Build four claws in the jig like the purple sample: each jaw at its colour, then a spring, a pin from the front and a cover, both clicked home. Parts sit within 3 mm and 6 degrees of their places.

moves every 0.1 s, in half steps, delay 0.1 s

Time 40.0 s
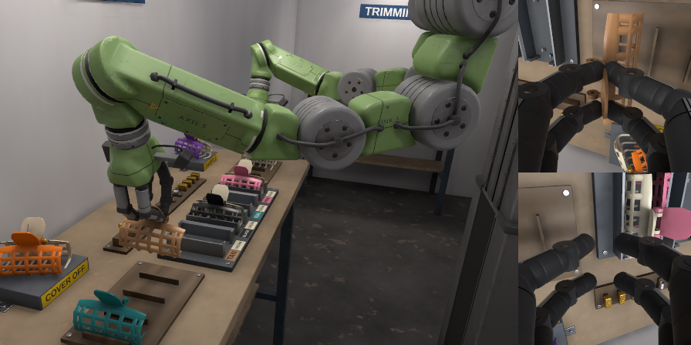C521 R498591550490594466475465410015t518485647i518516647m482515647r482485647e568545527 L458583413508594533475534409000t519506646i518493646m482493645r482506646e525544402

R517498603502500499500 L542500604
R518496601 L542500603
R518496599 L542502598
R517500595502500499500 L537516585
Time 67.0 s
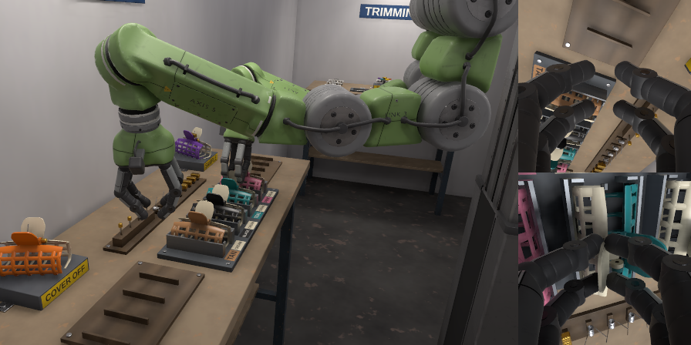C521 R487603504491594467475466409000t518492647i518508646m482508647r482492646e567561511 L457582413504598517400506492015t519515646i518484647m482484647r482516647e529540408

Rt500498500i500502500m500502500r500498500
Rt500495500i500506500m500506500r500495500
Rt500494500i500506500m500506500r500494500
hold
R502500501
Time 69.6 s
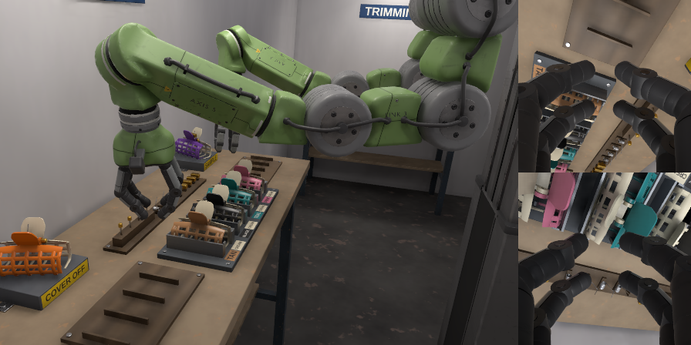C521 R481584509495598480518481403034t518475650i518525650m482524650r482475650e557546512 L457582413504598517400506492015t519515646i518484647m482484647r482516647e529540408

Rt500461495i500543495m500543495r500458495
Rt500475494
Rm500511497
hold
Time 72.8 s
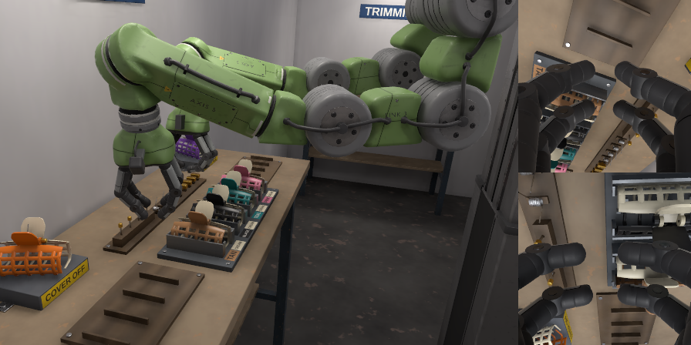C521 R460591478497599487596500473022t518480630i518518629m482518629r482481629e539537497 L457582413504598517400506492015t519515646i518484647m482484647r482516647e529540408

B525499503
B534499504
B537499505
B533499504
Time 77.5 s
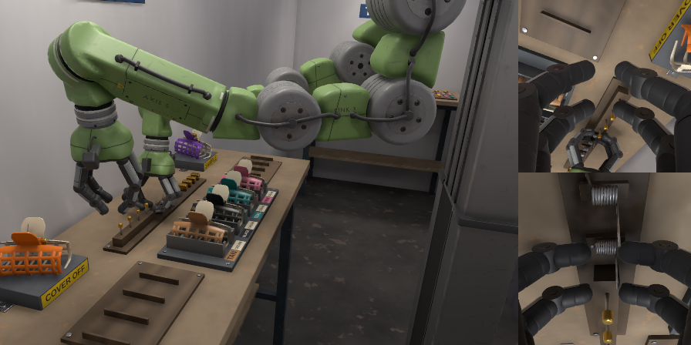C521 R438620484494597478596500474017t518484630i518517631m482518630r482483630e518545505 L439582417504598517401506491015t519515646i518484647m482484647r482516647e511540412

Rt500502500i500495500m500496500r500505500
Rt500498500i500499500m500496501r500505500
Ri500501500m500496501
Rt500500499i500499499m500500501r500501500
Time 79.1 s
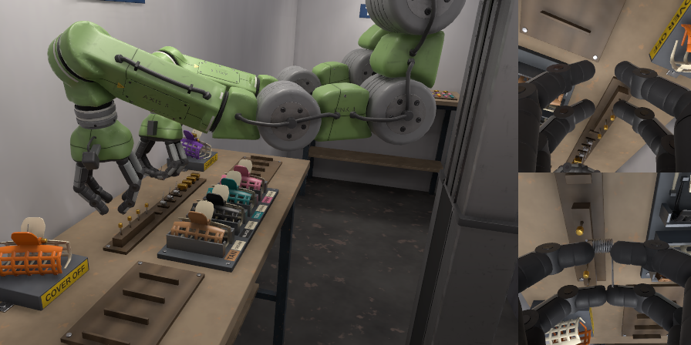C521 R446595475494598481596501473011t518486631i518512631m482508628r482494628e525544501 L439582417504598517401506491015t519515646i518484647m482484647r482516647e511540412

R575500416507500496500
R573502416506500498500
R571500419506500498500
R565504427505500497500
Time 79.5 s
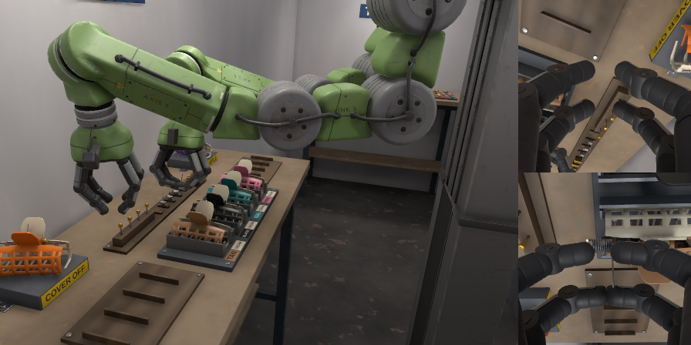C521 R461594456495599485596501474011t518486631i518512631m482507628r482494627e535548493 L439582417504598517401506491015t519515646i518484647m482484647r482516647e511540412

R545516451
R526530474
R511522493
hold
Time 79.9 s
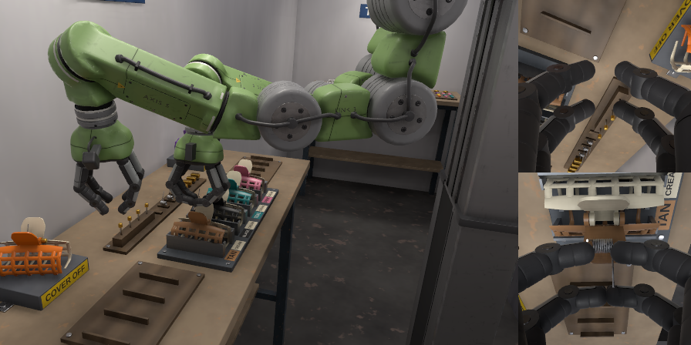C521 R471597445496599488596500473011t518486631i518512631m482507628r482494627e540550489 L439582417504598517401506491015t519515646i518484647m482484647r482516647e511540413

hold
R502498501
R504500501
R502508501
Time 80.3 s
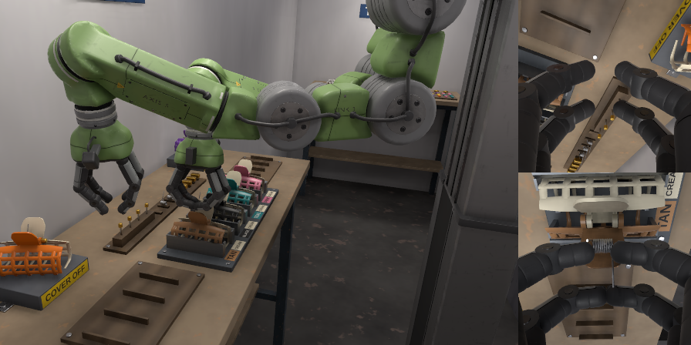C521 R471598445497599488596500474011t518486631i518512631m482507628r482494627e540551489 L439582417504598517401506491015t519515646i518484647m482484647r482516647e511540413

R501518504
R501520504
R502516506
R503512505
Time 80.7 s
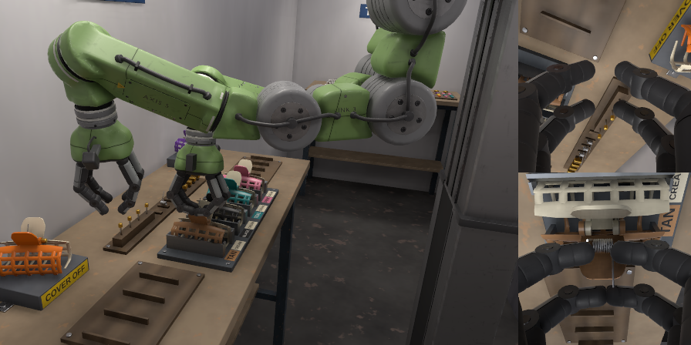C521 R471602445497599488596500474011t518486631i518512631m482507628r482494627e540552489 L439582417504598517401506491015t519515646i518484647m482484647r482516647e511540413

R503512505
R503512505
R504510507
R503506505
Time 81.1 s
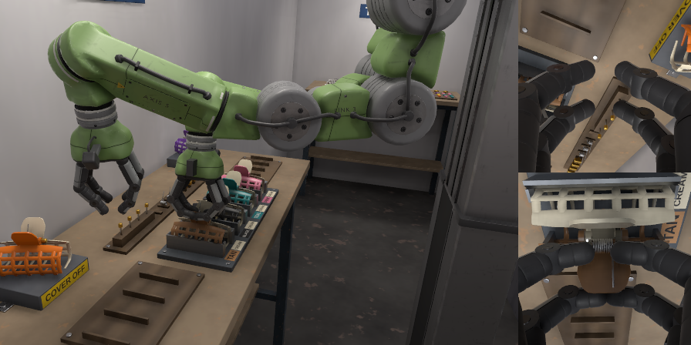C521 R471605446497599488596500474011t518486631i518512631m482507628r482494627e541553490 L439582417504598517401506491015t519515646i518484647m482484647r482516647e511540413

hold
hold
Rt500504497i500493496m500498499r500502499
Rt500502499i500498499m500499500r500501500
Rt500499500i500501500m500501500r500499500
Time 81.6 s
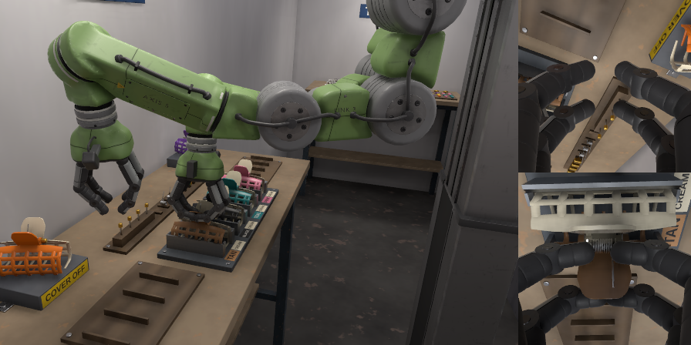C521 R471606446497599488596500474011t518486630i518512631m482507628r482494627e541554490 L439582417504598517401506491015t519515646i518484647m482484647r482516647e511540413

Rt500498500
Rt500497500i500503500m500502500r500498500
Rt500494500i500506500m500508501r500490501
Ri500508500m500511502r500487502
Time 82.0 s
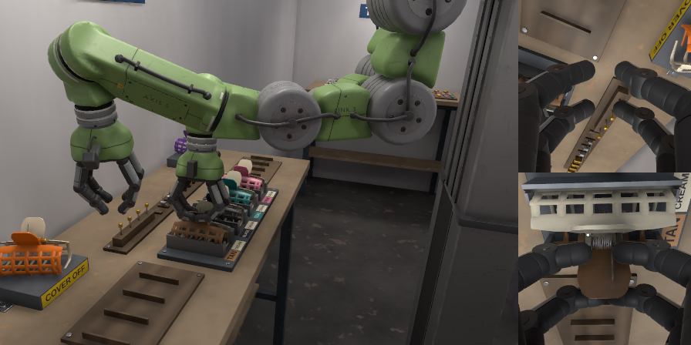C521 R471606446497599488596500474015t518483630i518514631m482509628r482493628e541554490 L439582417504598517401506491015t519515646i518484647m482484647r482516647e511540413

Ri500506500m500510502
Rr500493502
Rm500503501
hold
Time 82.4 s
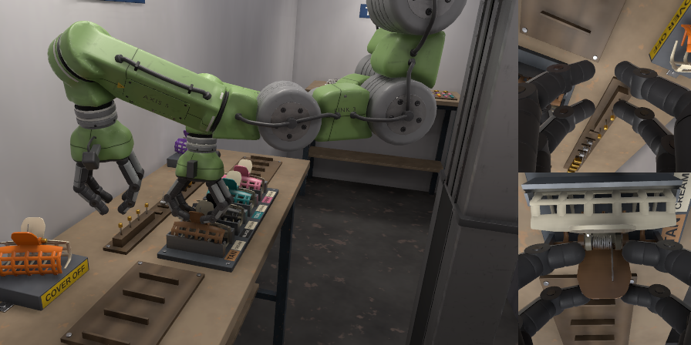C521 R471606446497599488596500474026t518479630i518521631m482520630r482480630e541554490 L439582417504598517401506491015t519515646i518484647m482484647r482516647e511540413

hold
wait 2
R503486497
R500470494
R499456496
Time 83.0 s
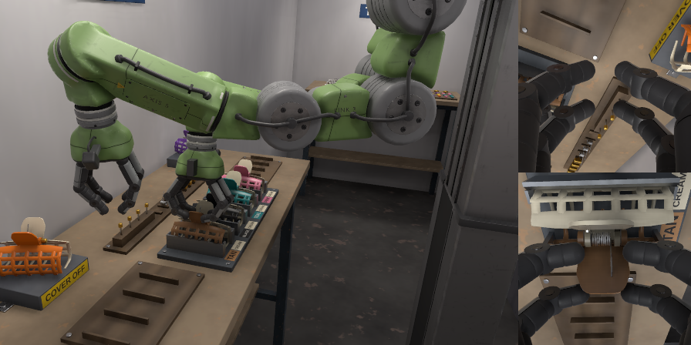C521 R471604446497599488596500474026t518479630i518521631m482520630r482480630e541554490 L439582417504598517401506491015t519515646i518484647m482484647r482516647e511540413

R498450507
R482460534504500499500
R465478561506500498500
R451492579506500498500
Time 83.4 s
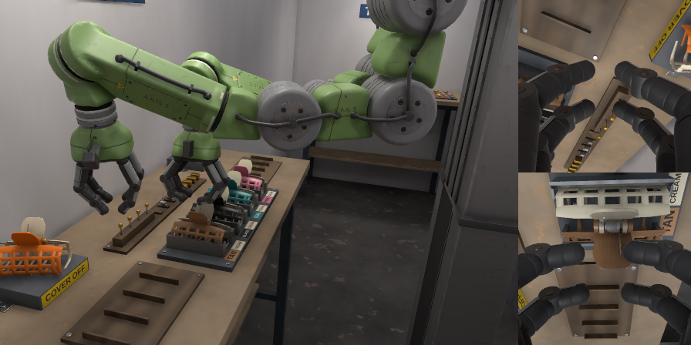C521 R468595450497599489596500474026t518479630i518521631m482520630r482480630e539550490 L439582417504598518401506491015t519515646i518484647m482484647r482516647e511540413

R445498589506500498500e465474524 Le498502501
R446500593508500498500
R446498593508500500500
R448500591508500500500
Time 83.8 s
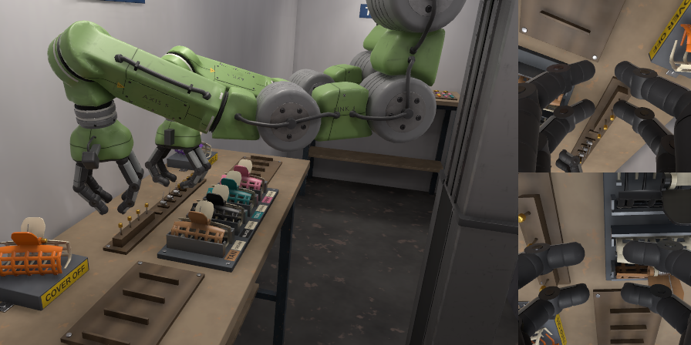C521 R456595469499600494596499474026t518479630i518521631m482520630r482480630e531544495 L439582417504598517401506491015t519515646i518484647m482484647r482516647e511540413

R447502589506500500500
R451514581506500500500
R461530570506500500500
R472544551
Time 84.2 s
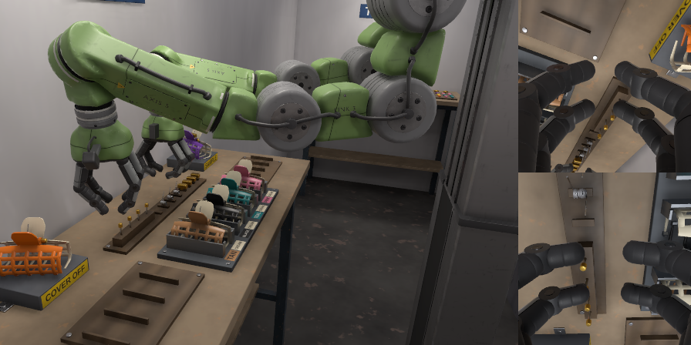C521 R445598487500600498597500474026t518479630i518521631m482520630r482480630e523540501 L439582417504598517401506491015t519515646i518484647m482484647r482516647e511540412

R484552531502500501500
R495552514
R501544504
R502524501
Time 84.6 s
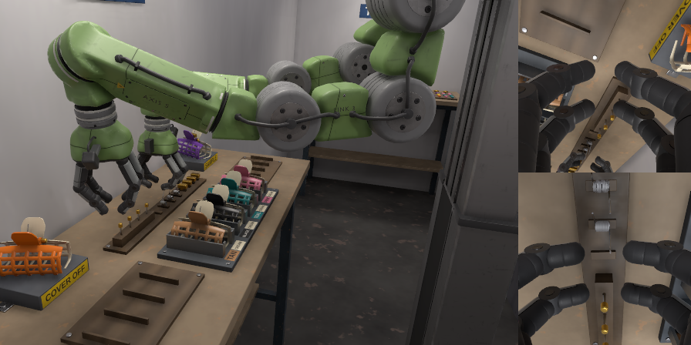C521 R441609493500600500597500474026t518479630i518521631m482520630r482480630e518541503 L439582417504598517401506491015t519515646i518484647m482484647r482516647e511540412

hold
R504500501
hold
R502500501
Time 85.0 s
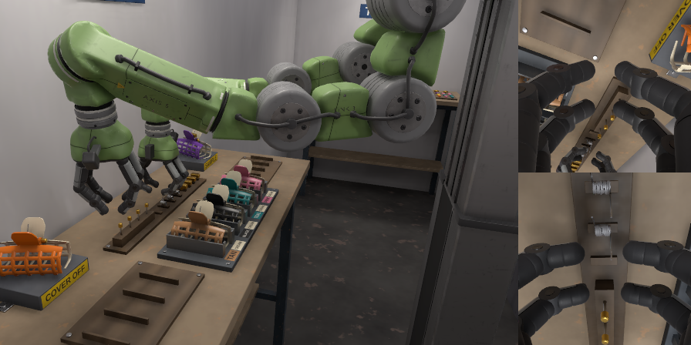C521 R441611493500600500596500474026t518479630i518521631m482520630r482480630e518542503 L439582417504598517401506491015t519515646i518484647m482484647r482516647e511540412

R502510501
R502520501
R501526502
R501526502
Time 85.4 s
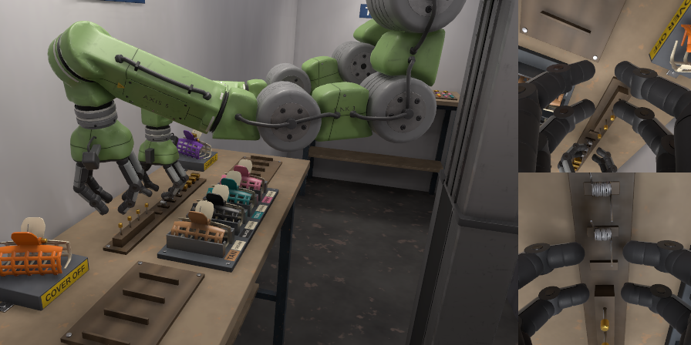C521 R441614493500600500597500474026t518479630i518521631m482520630r482480630e518542503 L439582417504598517401506491015t519515646i518484647m482484647r482516647e511540412

R501522502500500500500
R502520501
R502516501
R505514503
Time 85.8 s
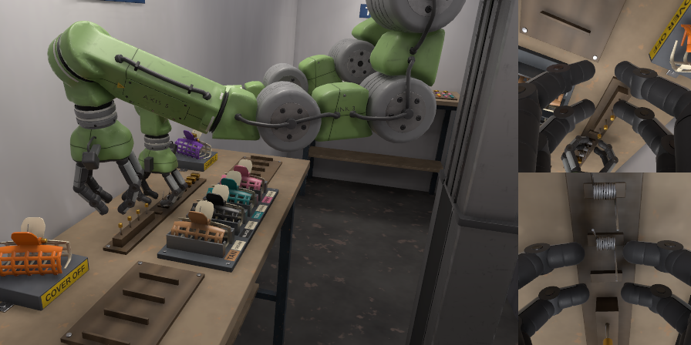C521 R441619493500600500597500474026t518479630i518521631m482520630r482480630e517542503 L439582417504598517401506491015t519515646i518484647m482484647r482516647e511540412

R502506501
hold
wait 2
Rt500506500i500495500m500495500r500505500
hold
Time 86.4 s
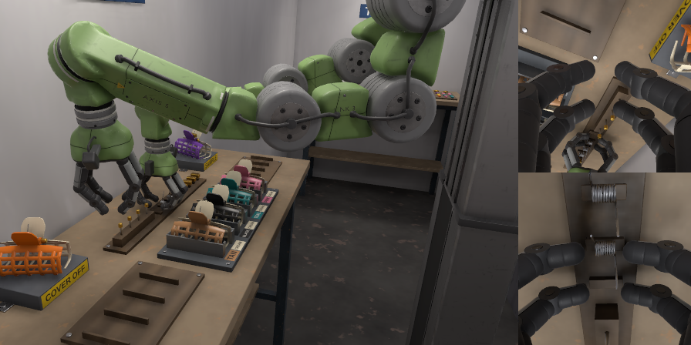C521 R441621493500600500597500474026t518479630i518521631m482520630r482480630e516543503 L439582417504598517401506491015t519515646i518484647m482484647r482516647e511540412

Rt500505500i500495500m500495500r500505500
Rt500503500i500495500m500495500r500505500
Rt500502500i500495500m500495500r500505500
Rt500503500i500495500m500495500r500505500
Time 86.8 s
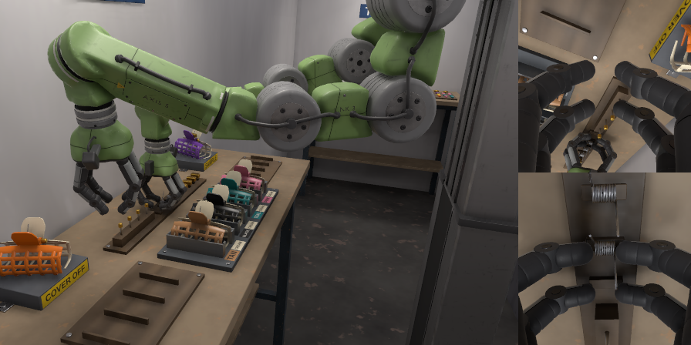C521 R441621493500600500597500474014t518485631i518515631m482515631r482485630e517543503 L439582417504598517401506491015t519515646i518484647m482484647r482516647e511540412

Rt500499499i500498498m500499499r500501499
Rt500501498i500496497m500497498r500503498
R502494501i500495497
R502482501t500504498i500495498m500496498r500504498
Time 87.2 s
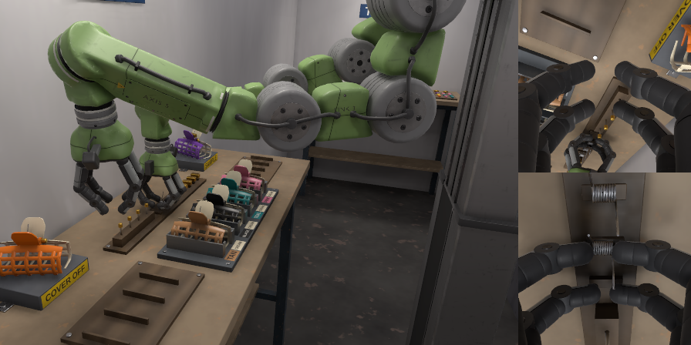C521 R441621493500600500597500474012t518485630i518513630m482511630r482489630e517543503 L439582417504598517401506491015t519515646i518484647m482484647r482516647e511540412

R504466501t500504499m500496499
R504448501t500505499i500494498m500496499r500504499
R506430500t500506498i500492497m500496499r500504499
R512414497t500507497i500490496m500496498r500505498
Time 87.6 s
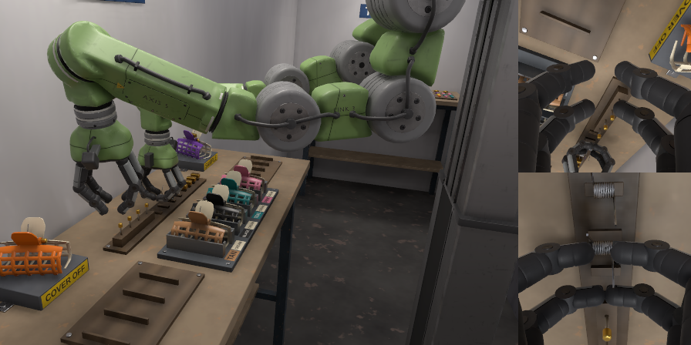C521 R441614493500600500596500474011t518486630i518513630m482507628r482493628e518542503 L439582417504598517401506491015t519515646i518484647m482484647r482516647e511540412

R529416486m500495498r500505498
R554430469
R573454456
R584476449
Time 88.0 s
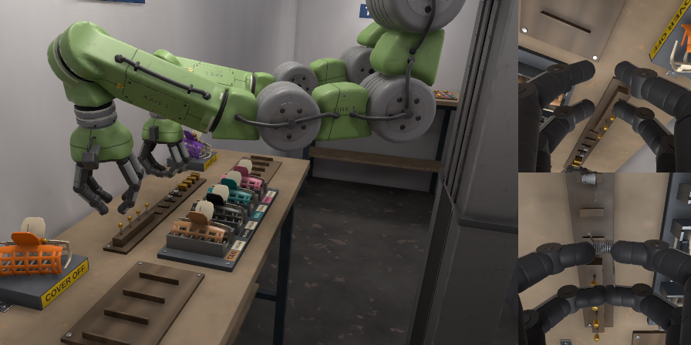C521 R446597490499600500597501474010t518486631i518513631m482506628r482494628e524542502 L439582417504598517401506491015t519515646i518484647m482484647r482516647e511540412

R589492445
R589500445
R587502448
R584504449
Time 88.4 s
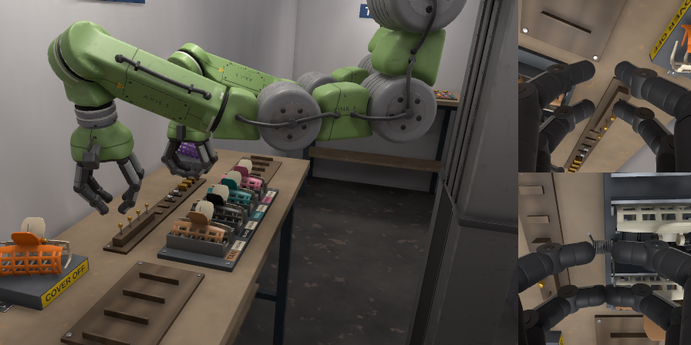C521 R464594478499600500596501474010t518486631i518513631m482506629r482494628e538547499 L439582417504598518401506491015t519515646i518484647m482484647r482516647e511540412

R566512462
R540526479
R516528491
Re504500501
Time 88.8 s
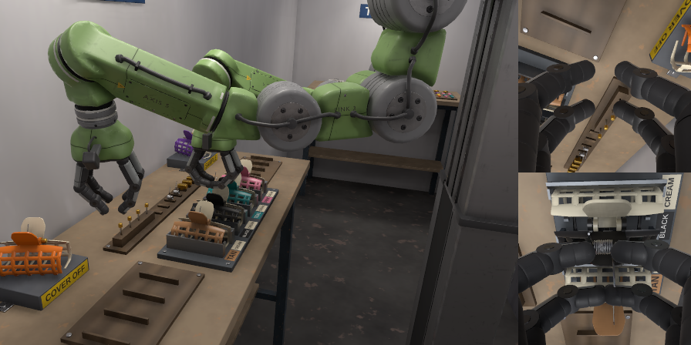C521 R477597470499600500596501474010t518486631i518513631m482506629r482494628e548551498 L439582417504598517401506491015t519515646i518484647m482484647r482516647e511540412

R502502499
hold
hold
R503508503
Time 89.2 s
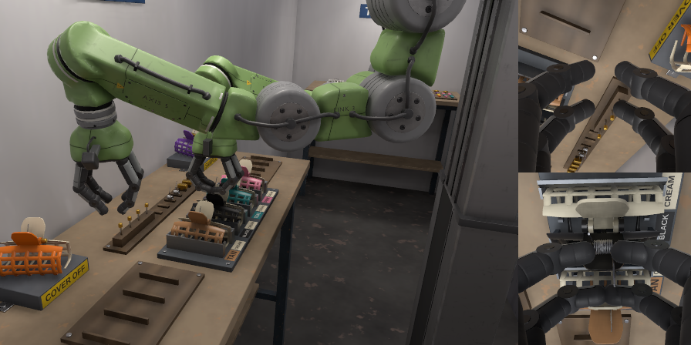C521 R478599469500600500596500474010t518486631i518513631m482506629r482494628e548552498 L439582417504598517401506491015t519515646i518484647m482484647r482516647e511540412

R503518503
R501520504
R501518504
R502514506
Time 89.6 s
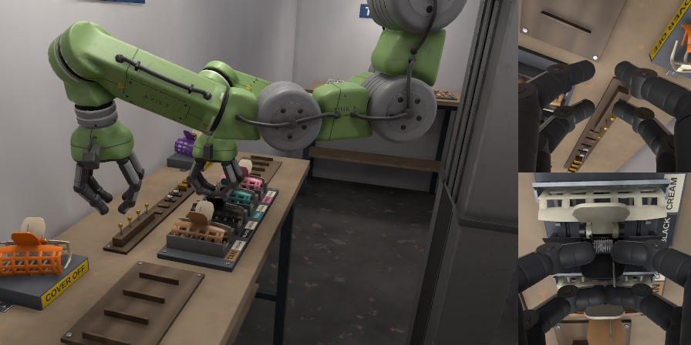C521 R478602469500600500597500474010t518486631i518513631m482506629r482494628e548553498 L439582417504598517401506491015t519515646i518484647m482484647r482516647e511540412

R503512505
R503512505
R503510505
R503506505
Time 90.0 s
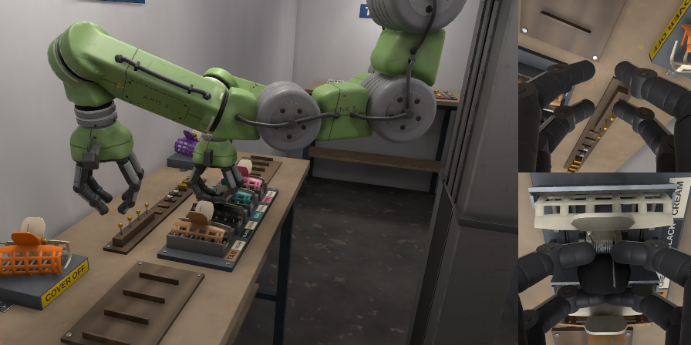C521 R478605470500600500597500474010t518486631i518513631m482506629r482494628e549555499 L439582417504598517401506491015t519515646i518484647m482484647r482516647e511540412

R503502503
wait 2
Rt500504498i500494497m500498499r500502499
Rt500501500i500499500m500499500r500501500
Rt500499500i500501500m500501500r500499500
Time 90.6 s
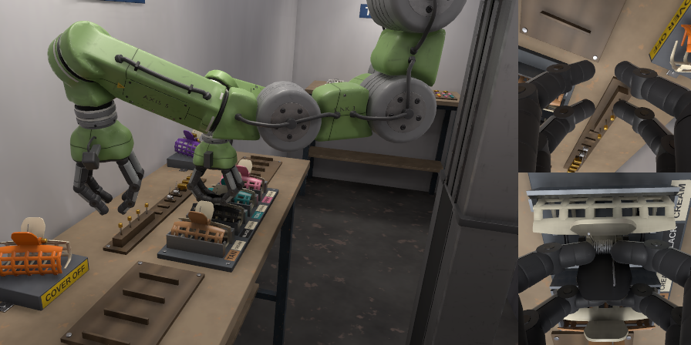C521 R478606471500600500597500474010t518486631i518513632m482506629r482494628e549555499 L439582417504598517401506491015t519515646i518484647m482484647r482516647e511540412

Rt500498500i500502500m500502500r500498500
Rt500497500i500503500m500503500r500498500
Rt500494500i500507500m500510501r500490501
Rt500494499i500507499m500512501r500488501
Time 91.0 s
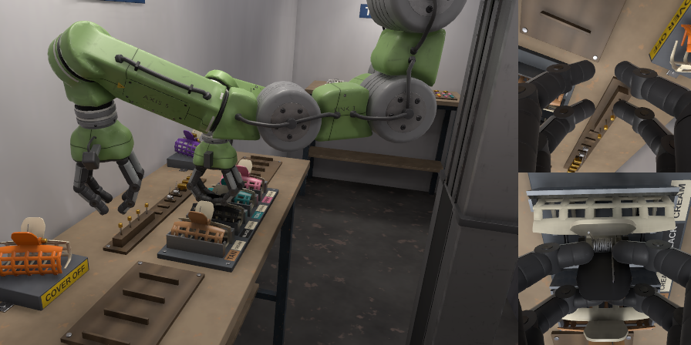C521 R478606471500600500597500474014t518484631i518514632m482508629r482492629e549555499 L439582417504598517401506491015t519515646i518484647m482484647r482516647e511540412

Rm500510501
Rm500506501r500494501
hold
hold
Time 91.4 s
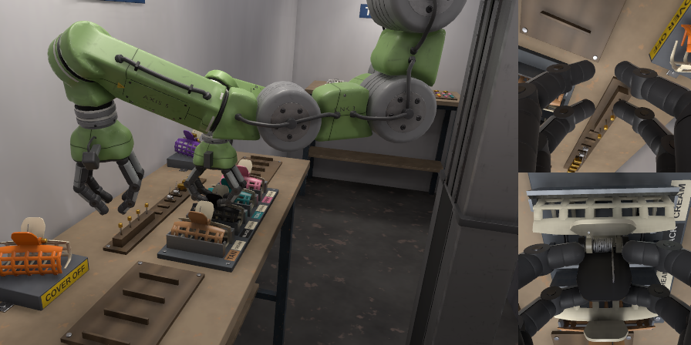C521 R478606471500600500597500474026t518479630i518521631m482519630r482481630e549555499 L439582417504598517401506491015t519515646i518484647m482484647r482516647e511540412

Rt500501500
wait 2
R501486498
R500470494
R499454496
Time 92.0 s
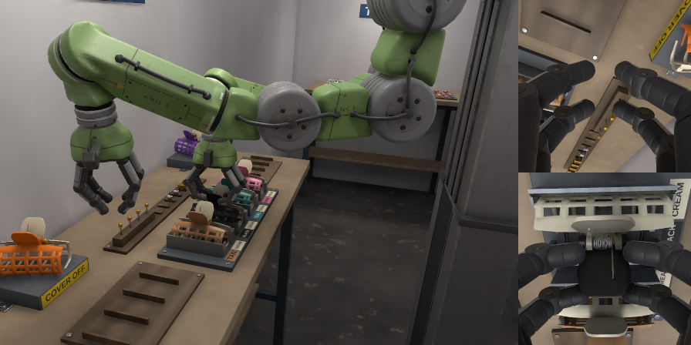C521 R478604470500600500597500474026t518479630i518521631m482520631r482480630e549555499 L439582417504598517401506491015t519515646i518484647m482484647r482516647e511540412

R495448503
R472460528
R448480553
R432492570
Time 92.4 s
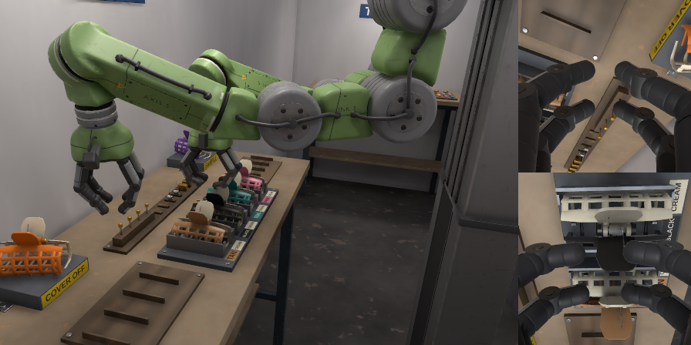C521 R473596474500600500597500474026t518479630i518521631m482520631r482480630e546550498 L439582417504598517401506491015t519515646i518484647m482484647r482516647e511540412

R425496576
R422498579
R426502578
R432512570
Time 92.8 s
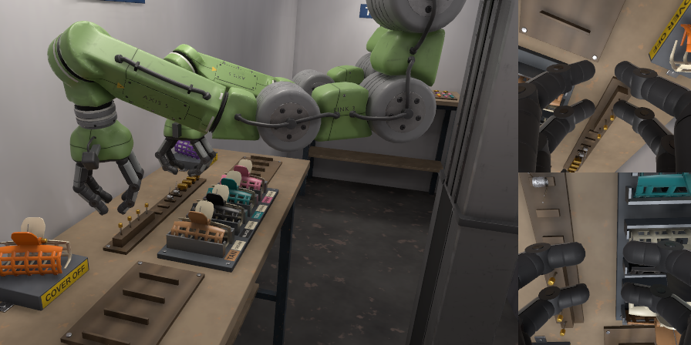C521 R457596490501600500597499474026t518479630i518521631m482520631r482480630e533545502 L439582417504598517401506491015t519515646i518484647m482484647r482516647e511540412

R442526561
R458542544
R474552528
R489554513
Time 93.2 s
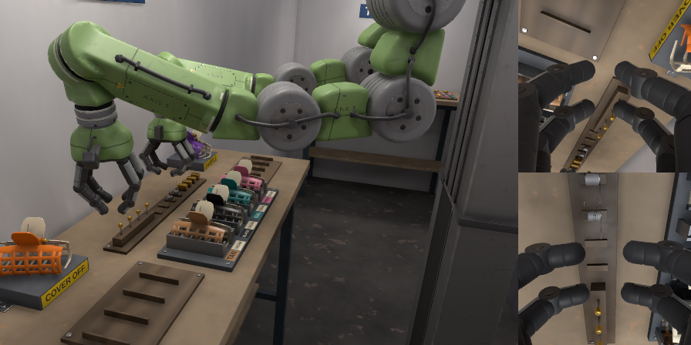C521 R445603501501600500597499474026t518479630i518521631m482520631r482479630e523542507 L439582417504598517401506491015t519515646i518484647m482484647r482516647e511540412

R499546504
R504528501
hold
hold
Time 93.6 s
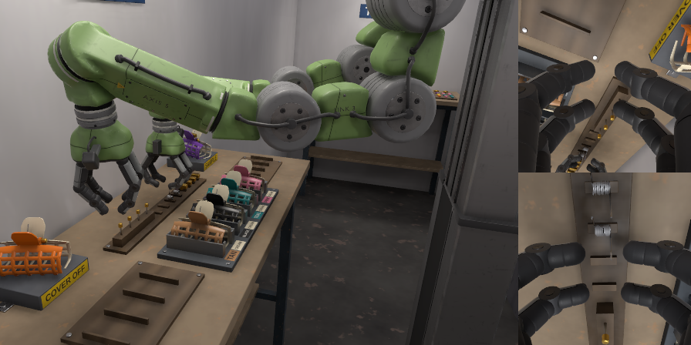C521 R444611502500600500597500474026t518479630i518521631m482520631r482479630e521544507 L439582417504598517401506491015t519515646i518484647m482484647r482516647e511540412

hold
R501510502
R501522502
R501528502
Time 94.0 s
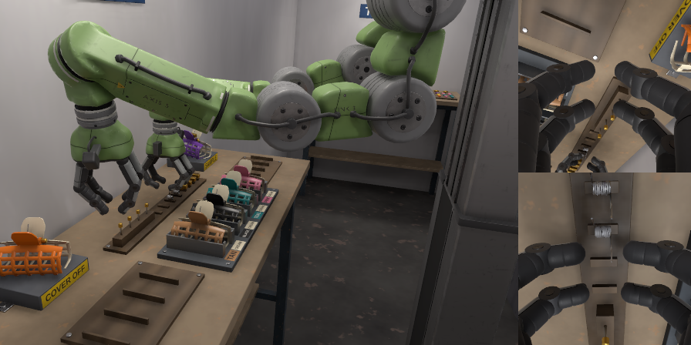C521 R444612502500600500597500474026t518479630i518521631m482520631r482479630e521545507 L439582417504598517401506491015t519515646i518484647m482484647r482516647e511540412

R501526502
R501522502
R501518502
R502516501
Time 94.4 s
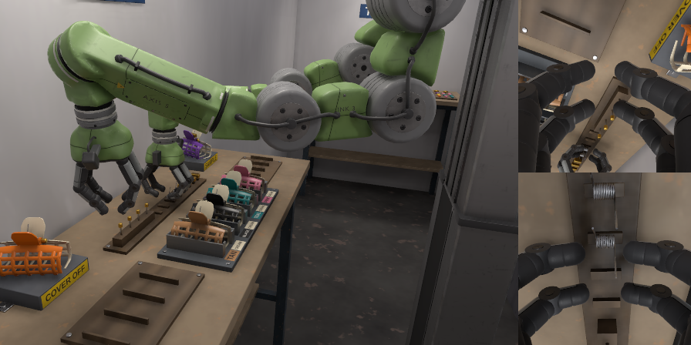C521 R443618502500600500597500474026t518479630i518521631m482520631r482479630e520546507 L439582417504598517401506491015t519515646i518484647m482484647r482516647e511540412

R502514501
R504508501
hold
R502498501
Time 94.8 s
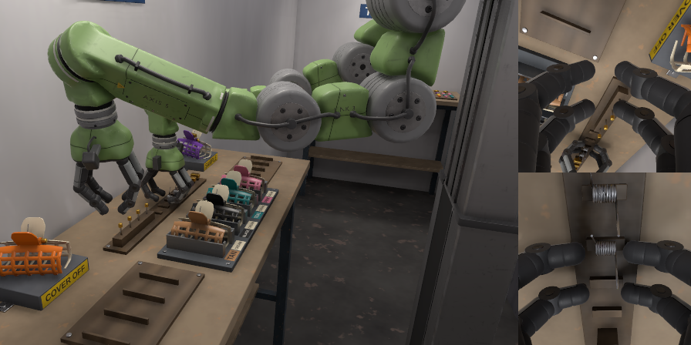C521 R443621502500600500597500474026t518479630i518521631m482520631r482479630e520546507 L439582417504598517401506491015t519515646i518484647m482484647r482516647e511540412

hold
Rt500503500i500497500m500497500r500503500
R502498501500502500500t500505500i500495500m500495500r500505500
Ri500495500m500495500
Rt500503500i500495500m500495500r500505500
Rt500502500i500495500m500495500r500505500
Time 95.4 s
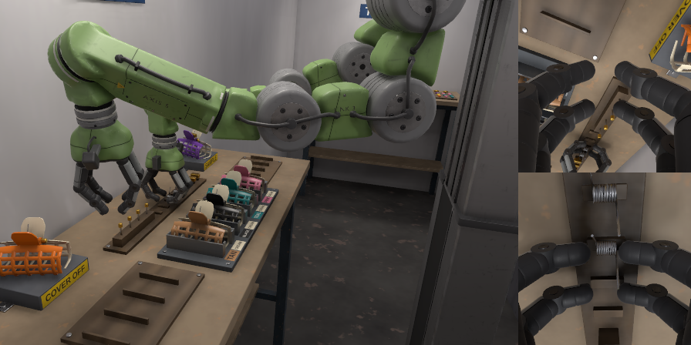C521 R443621502500600500596500473018t518483630i518517631m482517631r482483630e520546507 L439582417504598517401506491015t519515646i518484647m482484647r482516647e511540412

Rt500503500i500495500m500495500r500505500
Rt500503500i500495500m500496500r500505500
Rt500500499i500498498m500499499r500501499
Rt500501498i500495496m500497497r500503497
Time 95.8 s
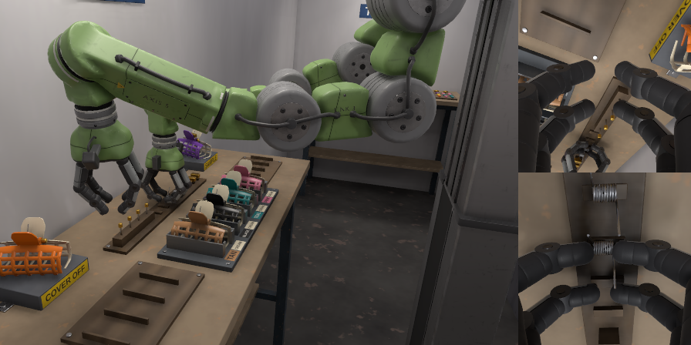C521 R443620502500600500596500473012t518486631i518513631m482511631r482489630e520546507 L439582417504598517401506491015t519515646i518484647m482484647r482516647e511540412

hold
R502498501t500504499i500495498m500496498r500504498
R504488501t500505499i500494498m500496499r500504499
R504476501i500493498m500496499
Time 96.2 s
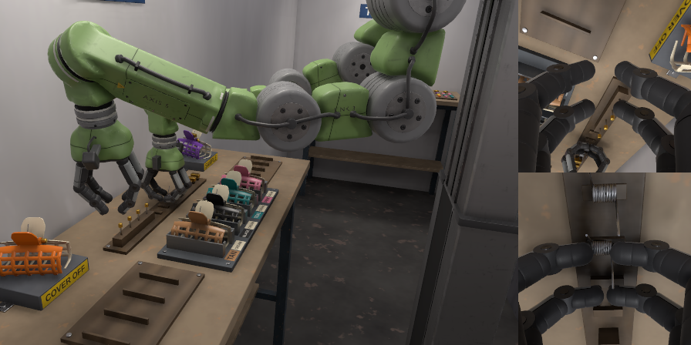C521 R443620502500600500596500473011t518485630i518512630m482508628r482492628e520546507 L439582417504598517401506491015t519515646i518484647m482484647r482516647e511540412

R502458501t500506497i500491496m500496499r500504499
R504442501t500507496i500490495m500495498r500505498
R508422500
R518414497
